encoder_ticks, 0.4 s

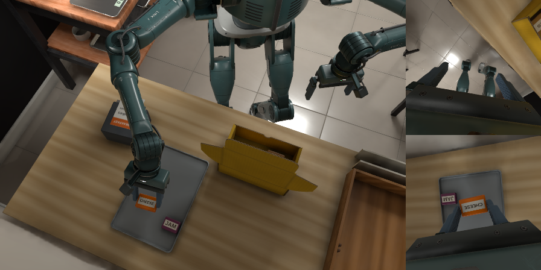R joints 94 52 -96 65 -102 69 -141, 635 -447 80, 39 -17 -91, -40 -92 1, 59. L joints 99 37 -83 111 101 -99 75, 399 119 145, 0 0 -100, 0 -100 0, 110. Torso joints 346. Base. Camera 878 -299 1014, -41 3 -91, 12 99 -2
3118,2635,959,2785,882,2835,448,59,3178,2472,1098,3314,3202,927,2905,110,346,0,0,2048

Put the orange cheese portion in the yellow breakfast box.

3180,2783,965,3110,844,2944,623,57,3175,2473,1097,3315,3200,929,2905,110,348,0,0,2048
